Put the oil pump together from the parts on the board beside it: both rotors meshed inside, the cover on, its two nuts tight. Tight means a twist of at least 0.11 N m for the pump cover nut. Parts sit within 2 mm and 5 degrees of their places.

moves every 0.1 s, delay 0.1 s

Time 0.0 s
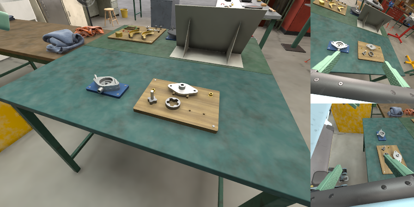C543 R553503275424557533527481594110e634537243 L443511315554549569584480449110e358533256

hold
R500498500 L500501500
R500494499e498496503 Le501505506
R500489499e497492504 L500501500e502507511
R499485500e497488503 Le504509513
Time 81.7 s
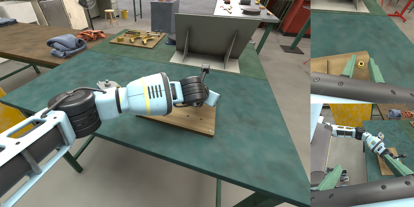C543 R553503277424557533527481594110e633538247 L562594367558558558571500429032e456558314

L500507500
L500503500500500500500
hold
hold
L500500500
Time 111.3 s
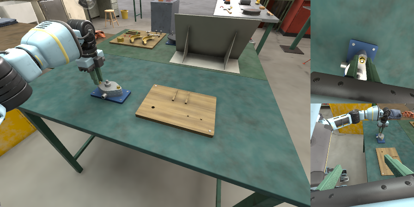C543 R553503278424557533527481594110e633539247 L440590390500600500523500597020e419539316

L500500500499445500500
L500500500499455500500
L501500500500467500500
L500500499500482500500
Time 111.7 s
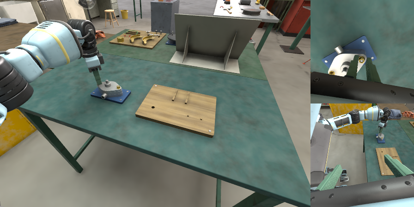C543 R553503278424557533527481594110e633539247 L440590390500600500449500586020e420539316

hold
L500500500
L500500500500500500480
L500500500
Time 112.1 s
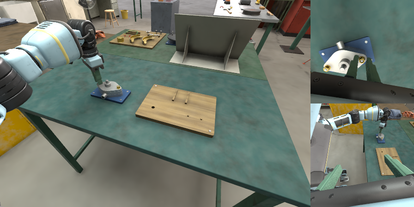C543 R553503278424557533527481594110e633539247 L440590390500600500436500577020e419539316

hold
hold
L500500501500504500500
L500500501500523500500
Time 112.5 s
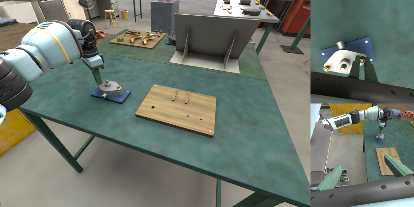C543 R553503278424557533527481594110e633539247 L440590390500600500436500577012e419539316

L500500501501544500500
L500500500501554500500
L500500500501556500500
L500500500501557500500
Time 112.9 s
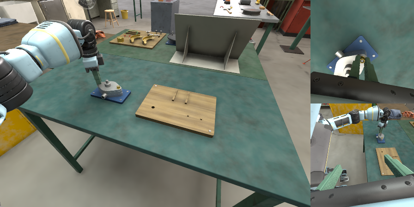C543 R553503278424557533527481594110e633539247 L440590390500600500484500599012e419539316

L500500500501557500500
L500500500501556500500
L500500500501556500500
L500500500502556500500
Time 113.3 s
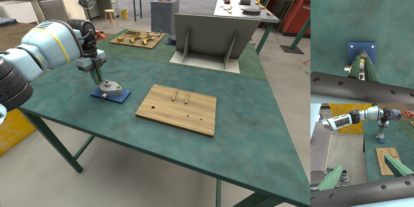C543 R553504278424557533527481594110e633539247 L440590390500600499563500578012e420539316

L500500500502556500500
L499500500501556501500
L499500500501556501500
L499500500501557500500
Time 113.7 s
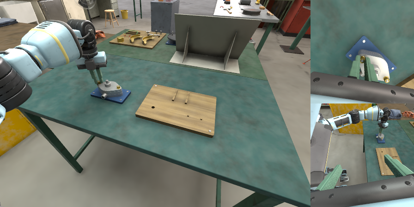C543 R553503278424557533527481594110e633539247 L440590390500600500600500506012e419539316

L499500500501556500500
L499500500501556501500
L499500500501556501500
L499501500501556501500
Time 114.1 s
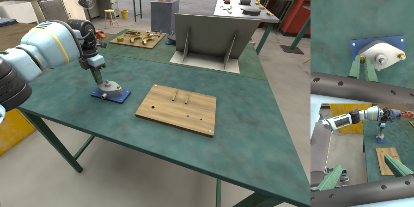C543 R553504278424557533527481594110e633539247 L440590390500600500571500429012e419539315

L499501500501556500500
L499501500501556500500
L499501500501556501500
L499501500501556501500
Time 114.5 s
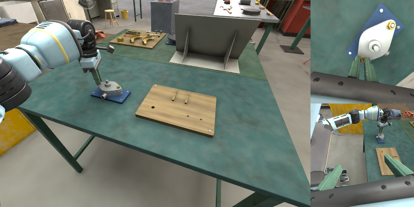C543 R553504278424556533527481594110e633539247 L440591390501600500485500401012e419539315

L499501500501556501500
L499501500501556501500
L499501501501555501500
L499501501500545500500
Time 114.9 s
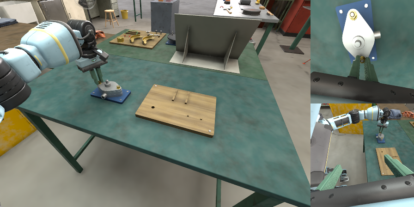C543 R553504278424556533527481594110e633539247 L440591390500600500423500437012e419539315

L499501501500533500510
L499501501501518500508
hold
L501499500500501500500
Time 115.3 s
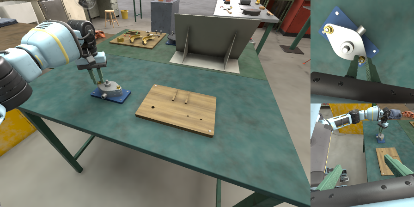C543 R553504278424557533527481594110e633539247 L440591390500600500401500483020e419539315

hold
hold
hold
hold
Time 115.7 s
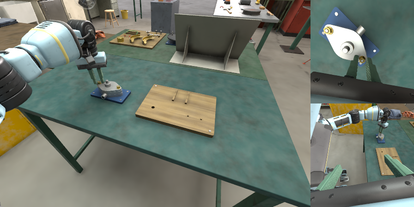C543 R553503278424557533527481594110e633539247 L440591390500600500401500483020e419539316

L500500500500476500500
L500500500499453500500
L500501500499445500500
L500500500499445500500
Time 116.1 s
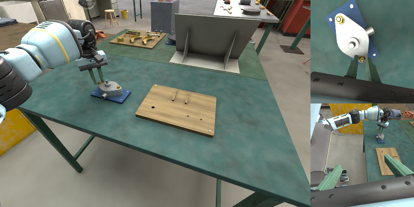C543 R553503278424557533527481594110e633539247 L440591390500600500418500443020e419539316

L500500500499444500500
L500500500500444500500e498497500
L500500500500443500500
L500500500500444499500
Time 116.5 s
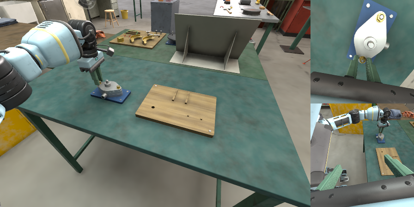C543 R553503278424557533527481594110e633538247 L440591390499600500487500401020e419538316

L500500500499444499500
L499501500499444499500
L500500500499444500500
L500500500499444500500
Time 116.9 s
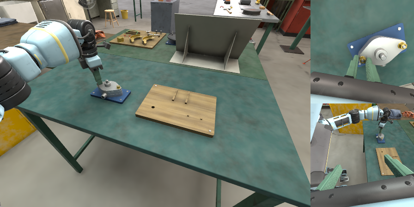C543 R553503277424557533527481594110e633538247 L440591390500600500565500424020e419538315

L500500500499444500500
L500500500499444500500
L500500500500444500500
L500500500500443500500
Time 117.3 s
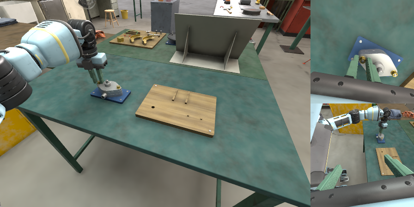C543 R553503277424557533527481594110e633538247 L440590390500600500600500508020e419538315

L500500499499443499500
L500500500499444499500
L500500500499444500500
L500500500499444500500
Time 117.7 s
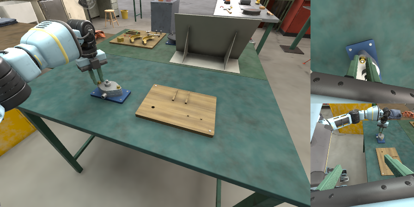C543 R553503277424557533527481594110e633538247 L440590390500600500561500579020e419539315

L500500500499444500500
L500500500499444500500
L500500500500444500500
L500500500500446500500
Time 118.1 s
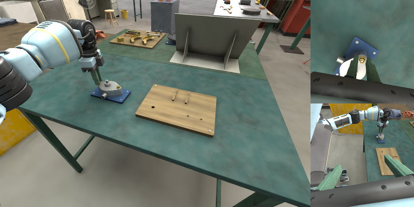C543 R553503277424557533527481594110e633538247 L440590390500600500492500600020e420539316

L500500500499455499500
L500500500499467499500
L500500500500482500500
hold
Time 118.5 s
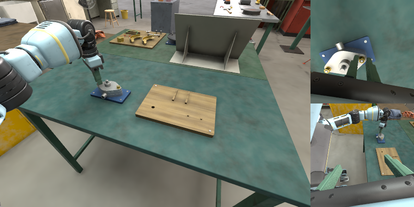C543 R553503277424557533527481594110e633538247 L440590390500600500437500578020e419539316

hold
L500500500500500500480
hold
hold
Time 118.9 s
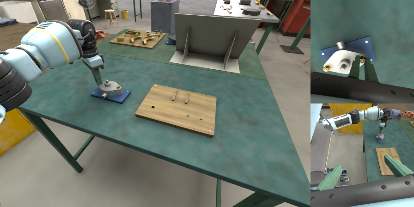C543 R553503277424557533527481594110e633539247 L440590390500600500436500576013e419539316

hold
L500500501500504500500
L500500501500523500500
L500500501501543500500
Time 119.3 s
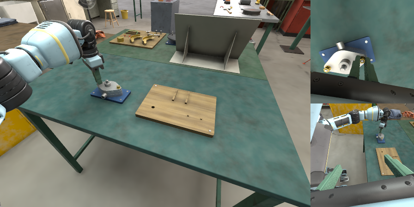C543 R553503277424557533527481594110e633538247 L440590390500600500447500585012e419539316

L500500501501553500500
L500500500501554500500
L500500500501554500500
L500500500501554500500
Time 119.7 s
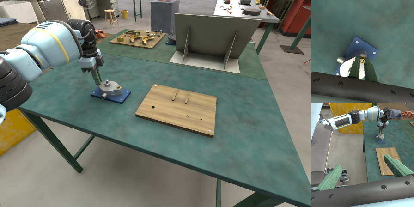C543 R553503277424557533527481594110e633538247 L440590390500600500513500599012e419539315

L500500500501554501500
L500500500502554501500
L500500500501554500500
L500500500501554500500
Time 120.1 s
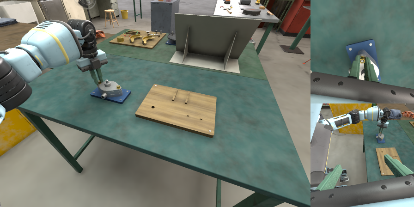C543 R553503277424557533527481594110e633538247 L440590390500600500581500559012e419539315

L500500500501555500500
L499500500501554500500
L499500500501554500500
L499500500501554500500
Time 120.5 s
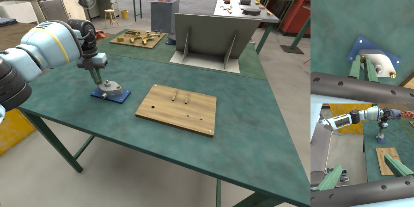C543 R553503277424557533527481594110e633538247 L440591390500600500599500483012e419539315

L499500500501554501500
L499501500501554501500
L499501500501554500500
L499501500501554500500
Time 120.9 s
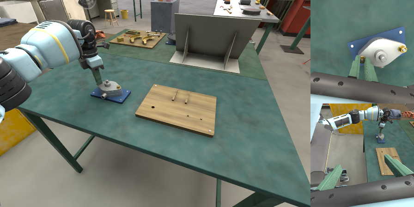C543 R553503277424556533527481594110e633538247 L440591390500600500556500417012e419539315

L499501500501554501500
L499501500501555501500
L499501500501555501500
L499501500501554501500
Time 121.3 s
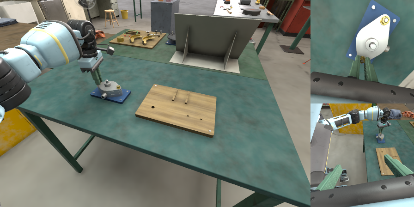C543 R553503277424556533527481594110e633539247 L440591390500600500478500402012e419539315

L499501500501554501500
L499501501501554501500
L499501501500554500500
L499501501501552500500
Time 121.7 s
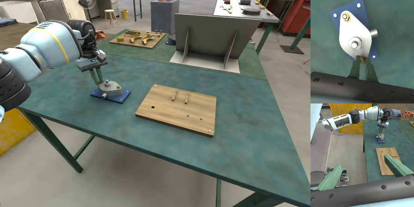C543 R553503277424556533527481594110e633539247 L440591390500600500415500448012e419539316

L499501500501540501500
L500501500500526501500
L499501500500513500500
hold
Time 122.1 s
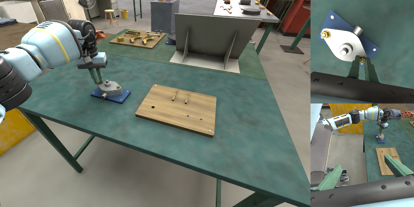C543 R553503277424557533527481594110e633539247 L440591390500600500400500496014e419539316

L499500500500501500500
hold
hold
L499500499500500500516
hold
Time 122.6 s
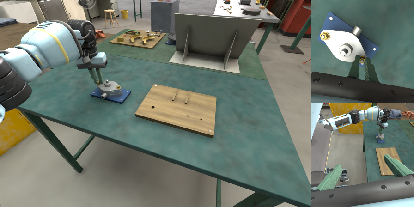C543 R553503277424556533527481594110e633538247 L440591390500600500400500498014e419539315

hold
L501500500
L501498501
L501489500
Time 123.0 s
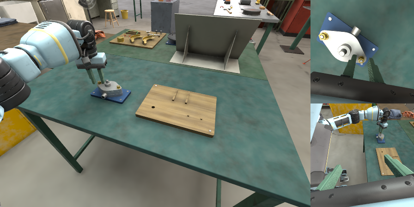C543 R553503277424557533527481594110e633538247 L440591390500600500400500498030e419539315

L500478500501500500500
L500471501508500500500e481484495
L500469501515500501500
L499472501518499500500
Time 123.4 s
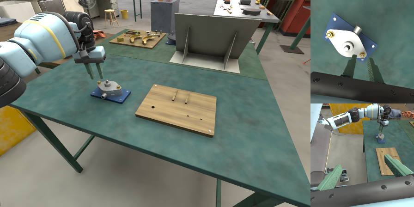C543 R553503277424556533527481594110e633538247 L440583390500600505400500499030e416534314

L499476501519499499500
L500479502519500500500
L500480502519500500500
L500480502519500500500
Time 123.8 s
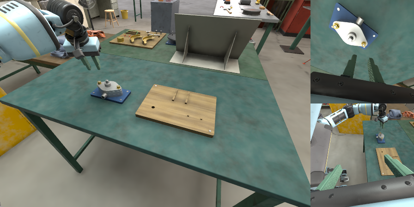C543 R553503277424556533527481594110e633539247 L440571391500593536400501498030e397532307

L499480502519500500500
L500480502519500500500
L500481502518500500500
L500484502515500500500
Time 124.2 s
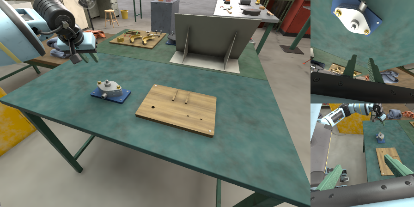C543 R553503278424556533527481594110e633539247 L440562392501579561400502499030e389532301

L500489501510500500500
L500494501505500500500
L500498501502500500500
hold
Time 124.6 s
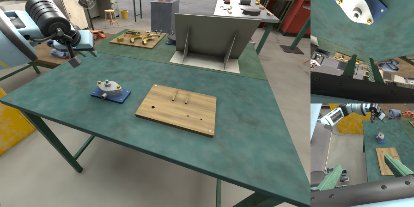C543 R553503278424557533527481594110e633539247 L440557393501571570400502499030e386532299

hold
hold
hold
hold
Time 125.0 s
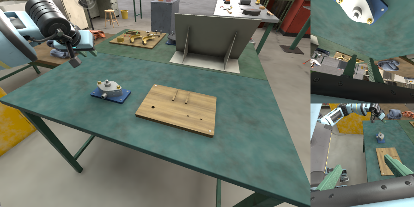C543 R553503278424557533527481594110e633539247 L440557393501571571400502499030e386532299

hold
hold
hold
hold
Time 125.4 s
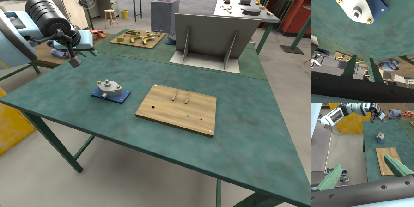C543 R553503278424557533527481594110e633539247 L440557393501571571400502499030e386532299

done
